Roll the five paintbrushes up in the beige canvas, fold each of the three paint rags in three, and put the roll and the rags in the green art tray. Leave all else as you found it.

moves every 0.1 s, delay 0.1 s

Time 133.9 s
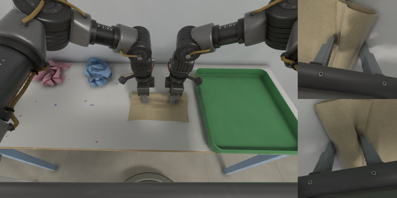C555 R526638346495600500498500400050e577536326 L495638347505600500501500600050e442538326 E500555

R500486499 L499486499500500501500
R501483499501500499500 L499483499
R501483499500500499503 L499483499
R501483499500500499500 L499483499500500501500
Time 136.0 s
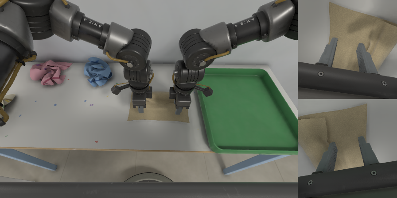C555 R529631325499600500498500400043e581529324 L490631326501600501501499600039e437530325 E500555

R501513494499500500497 L499513494499500500497
R501513495499500500500 L499512495
R501513495500500500497 L499512495500500500497
R500511494 L499511495
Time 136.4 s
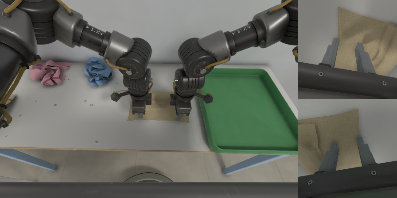C555 R529635321500600500498500400037e581533325 L490635322500600500501500600033e438534325 E500555

R500508496500500500497 L499508496500500500497
hold
R500500500500500500497 L500501500500500500497
hold
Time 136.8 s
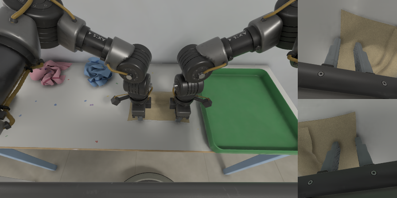C555 R530638320500600500498500400028e580536325 L490638321500600500502500600024e438536326 E500555

R500499500500500500497
R500500500500500500494
R500501500 L500501500
R500502500 L500502500
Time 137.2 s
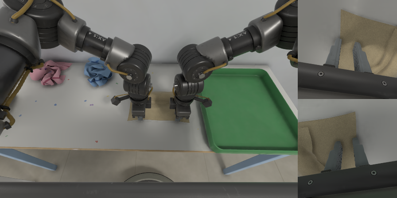C555 R530638320500600500498500400022e581536325 L490638321500600500502500600024e438536326 E500555

R500503500 L500503500500500500497
R500503500 L500502500
L500502500
R500502499 L500502500
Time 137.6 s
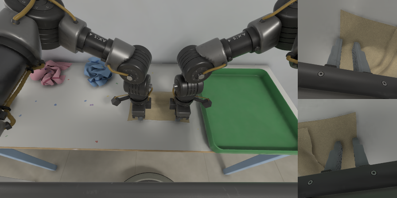C555 R530639320500600500498500400022e580536325 L490639321500600500502500600021e438537326 E500555

R500502499 L500503500
R500502500500500500496 L500503500500500500497
R500503501 L500503501
R500502502500500500493 L500502502500500500496
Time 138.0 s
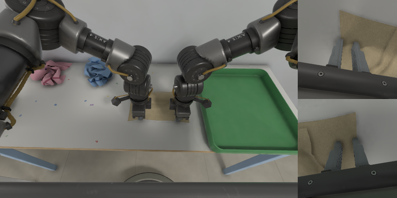C555 R530640320500600500498500400021e580537326 L490640321500600500502500600018e439537326 E500555

hold
R500502502500500500496 L500502502500500500497
R500502502 L500502503
R500502502500500500497 L500502503500500500497
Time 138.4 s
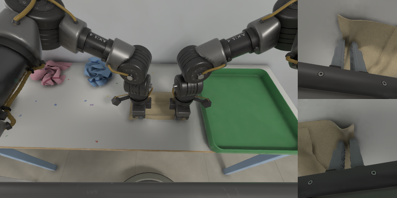C555 R530639321500600500498500400011e580537326 L490639322500600500502500600011e438537326 E500555

R500502502
R500502502 L499502502500500500497
R500502503
R501502502500500500497 L499502502500499500504
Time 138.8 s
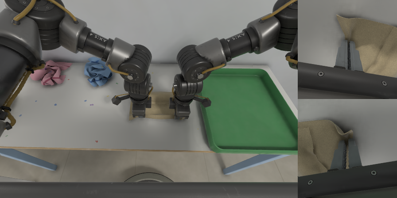C555 R529639321500600500498500400007e580537326 L490639322500600500502500600002e438537326 E500555

R501502502 L500502503
R501502502 L500503503500500500497
hold
R500502502500500500497 L500502502
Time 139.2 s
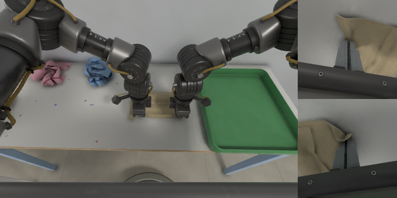C555 R530639322500600500498500400002e581537326 L490639323500600500502500600003e438537326 E500555

L500502502500500500504
R500503501
R500503501500500500504
hold
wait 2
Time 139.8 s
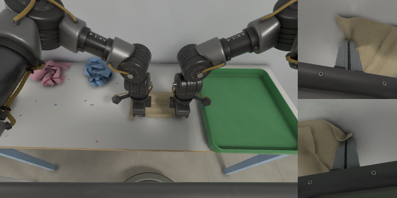C555 R530639322500600500498500400002e581537326 L490639323500600500502500600002e438537327 E500555

hold
R501498502 L500498502
R501493504 L500493503
R501490504 L500489503
R500488504 L499487502500499501500
R500486504 L499486503
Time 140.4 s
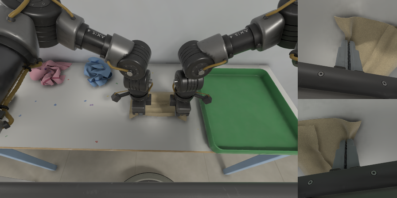C555 R530636323500600500498500400002e581534325 L490636324500600500501500600002e437535326 E500555

R500484507498500499500 L500485506499500500500
R501484508 L500484508497500500500
R500483509497500500500 L500484509497500500500
R500484510497500500500 L500484511497500500500
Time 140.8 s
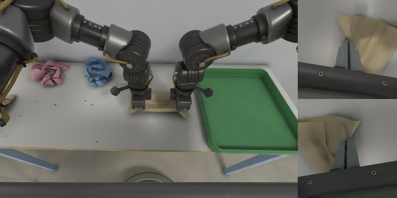C555 R530631326500600498499498400002e582531324 L490631326500600497501503600002e437532325 E500555

R501485513496500500500 L500485513497500500500
R501486515496500500500 L500486515496500500500
R501487517496500500500 L500487517496500500500
R500490518496500500500 L501490519496500500500
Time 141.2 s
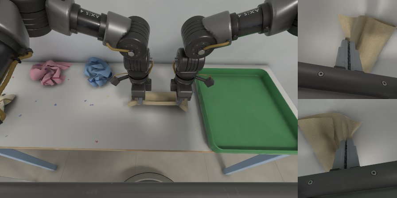C555 R530624332500600492498492400002e583526323 L490624332500600492501508600002e436527325 E500555

R500493520496500500500e494493500 L501493520496500501500
R500496521497500500500 L500496520496500501500
R501497522497500500500 L500497521497500500500
R501501520496500500500 L500501521496500500500
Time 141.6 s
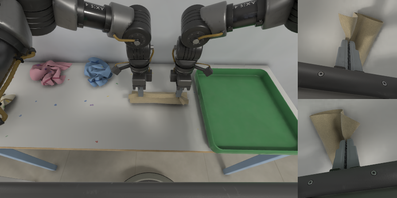C555 R530622339500599488499488401002e580525323 L490622339499599487501513599002e439527324 E500555

R501504520495500500500 L500504520496500500500
R500506519495500500500 L501507519495500500500
R500507519495500500500 L501507519495500500500
R500509517495500500500 L500509517495500500500
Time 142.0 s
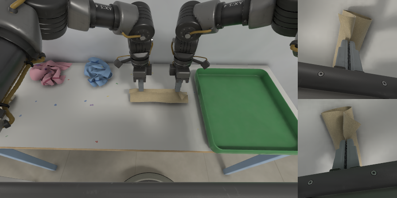C555 R530624347500598480499480402002e573528325 L490624348500598480501520598002e446531324 E500555

R501511514495500500500 L500511515495500501500
R501512513496500500500 L500512513495500501500
R501512512496500500500 L500512512495500501500
R500511509496500500500 L500511509496500500500
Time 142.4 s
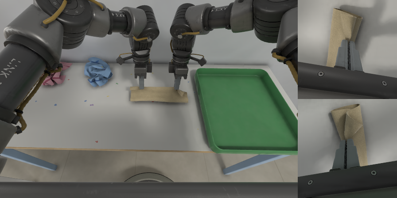C555 R530629353499597474499474403002e566533326 L490629353499596473501527596002e456537324 E500555

R499509506496500500500 L500510506497500500500
R500508504496500499500 L500509504497500500500
R500508504497500499500 L500508504497500500500
R501509504497500500500 L500509503497500500500
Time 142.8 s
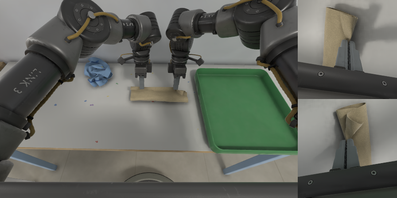C555 R530632355500595469498469405002e561537327 L490632355499595469501531595002e461541323 E500555

R501509503497500500500 L500508504497500500500
R500505502
hold
hold
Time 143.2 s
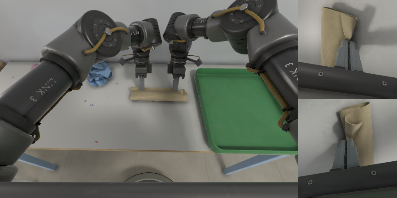C555 R530634356500594466498466406002e556541327 L490634357499594466501534594002e467547321 E500555

hold
hold
hold
hold
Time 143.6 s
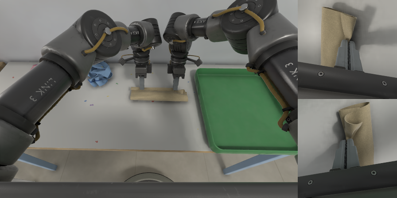C555 R530634356500594466498466406002e556541327 L490634357499594466501534594002e466547321 E500555

R500500502501500500510 L500500501501500500510
R500500504502500500514 L500500503503500500514
R500500505504500500500 L500500504504500500500
R500500504504500500500 L500499505504500500500
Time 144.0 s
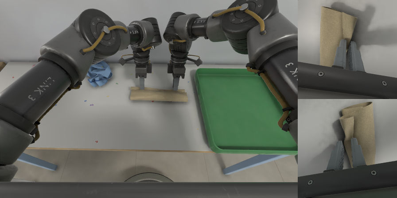C555 R530634357500595469498469405016e557540327 L490635358499595469501531595016e465546321 E500555

R500500502504500500500 L500500503504500500500
R500500501505500500500 L500500501505500500500
R500500503506500500500 L500501502506500500500
R500501506506500500500 L500501506506500500500
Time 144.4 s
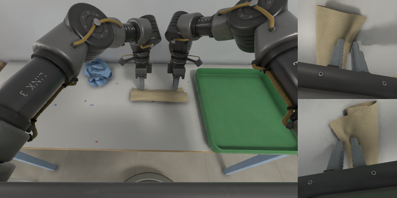C555 R530635358500597475498475403016e561539327 L490635359499597475501525597016e461544323 E500555

R500502507506500500500 L501502507506500500500
R500503507507500500500 L500503508506500500500
R500503506507500500500 L500504506506500500500
R500504505507500500500 L500505504507500500500
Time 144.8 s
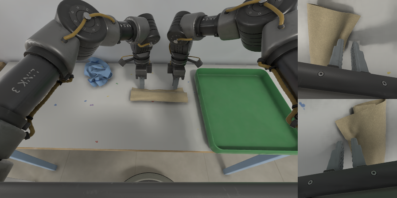C555 R530636360500598483498483402016e563538327 L490636361499598482501518598016e459543323 E500555

R500505504506500500500 L500505504507500499500
R500505504506500500500 L500504504507500499500
R500502504506500500500 L500502505506500500500
R500497505506500500500 L501497505505500500500
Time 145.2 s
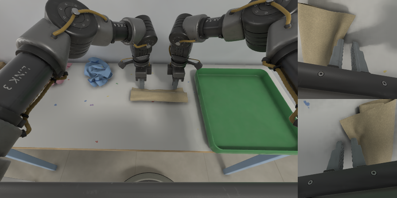C555 R530637362500600492498492400016e567539327 L490637363500600492501508600016e453542325 E500555

R500489503505500500500 L500488503505500500500
R500481500504500500500 L500481500504500500500
R500477498504500500500 L500477498504500500500
R500476496504500500518e508479496 L500477497503500499518e489478499
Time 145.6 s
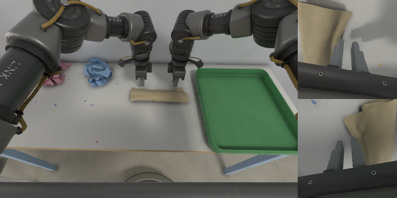C555 R530631363500600498498498400016e571534326 L490632364499600498501502600016e450537325 E500555

R499482492502500501500 L501481492
R497487487501500502536 L502487486501500498532
R495491484500500503500 L504491483500500498500
R495491483500500502540 L504491484500500497522
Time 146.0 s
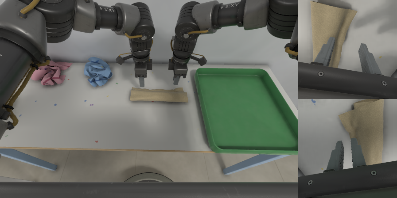C555 R530625359498600501498501400019e575528325 L491625359502600500501500600052e444531325 E500555

R495492482499500502540 L504492483500500497500
R496492483499500502537 L503492483
R497495489500500502500 L502495489
L501497495499500499500
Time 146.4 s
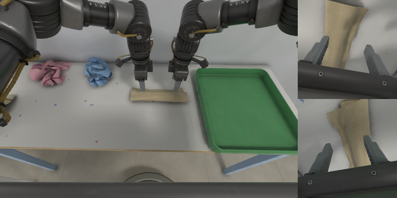C555 R528622353495600501498500400070e579526324 L493622354504600501501499600070e440528325 E500555

hold
L500500500
hold
R504502498500500500504 L497503498500500501504
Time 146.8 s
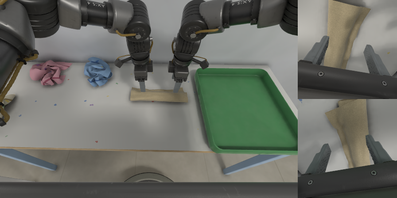C555 R528623353495600501498500400070e579526324 L493622353505600500501500600070e440528324 E500555

R511507496500500499500 L490507496500500502500
R517511494500500498508 L484512495500500502508
R519513494500500497500 L482513495500500502500
R519513493499500497504 L481513494500500503504
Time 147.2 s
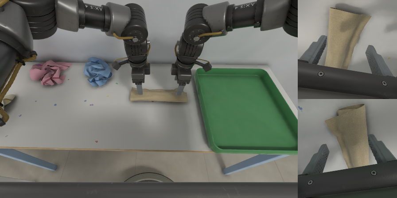C555 R533626351497600501498501400078e582528323 L487626352503600500501500600078e436530325 E500555

R519512493499500497500 L482512494500500503500
R515513494500500498500e507502499 L486513495
R509514496e501506501 L492514497500500501500
R502514498 L497514498
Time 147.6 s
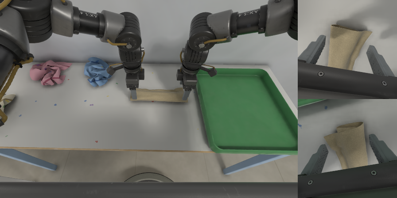C555 R539631349500600500498500400082e585530323 L482631350500600500501500600082e433533326 E500555

R500514500 L499514499
R500514500 L500514500
R500514500 L500515500
R500511499 L500512499
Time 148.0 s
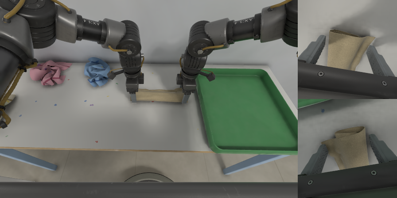C555 R539637349500600500498500400082e585534324 L482637350500600500501500600082e434537326 E500555

hold
R500502500
hold
hold
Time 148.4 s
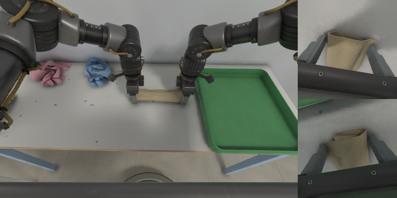C555 R539639349500600500498500400082e585536324 L482639349500600500501500600082e434539326 E500555

hold
R500499500500500500496 L500500500500500500496
hold
R500499499
R500500499500500500496
hold
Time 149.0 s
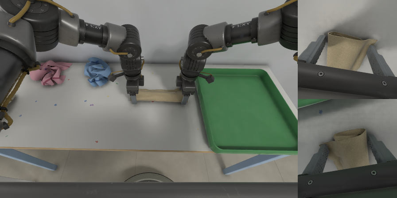C555 R539639348500600500498500400074e585536324 L482639349500600500501500600082e434539326 E500555

hold
hold
L500500500500500500496
hold
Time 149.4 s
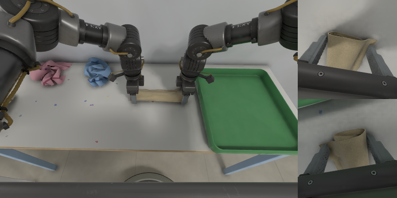C555 R539639348500600500498500400074e585536324 L482639349500600500501500600074e434539326 E500555

hold
hold
hold
hold
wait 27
